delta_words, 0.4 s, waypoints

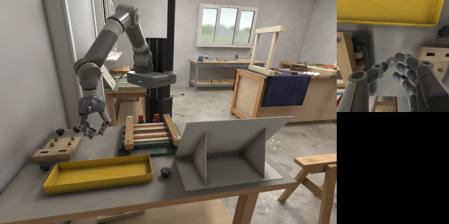R -332 397 723, -1 100 0, -98 -1 -18, 22, tips 0 -25 175, 30 15 178, 0 20 178, -30 11 178. Base. Camera 1353, 1 37 93, 100 -3 0

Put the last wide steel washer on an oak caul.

R right 128 up 29 near 17 tipaway 0 close 3t500502499i500498499m500498500r500500500
